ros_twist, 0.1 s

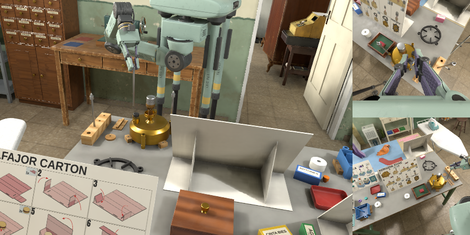R 576 -59 1090, 47 48 -74, 72 -69 0, 15. Base. Camera 1593 509 1485, -83 -30 -47, -38 92 7

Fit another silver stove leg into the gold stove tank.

twist: {linear: {x: -0.001, y: 0.009, z: -0.002}, angular: {x: -0.01, y: 0.00, z: 0.06}}
gripper: {position: 0.007}
cmd_vel: {linear: {x: 0.000, y: 0.000}, angular: {z: 0.00}}
